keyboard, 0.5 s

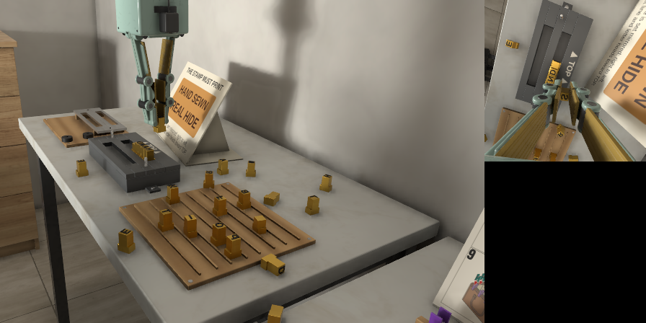R -169 249 895, 1 100 0, 68 -1 73, 15. Camera 369, 2 36 93, 100 -6 0

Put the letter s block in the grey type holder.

> a54 f25 w25 e11 x15
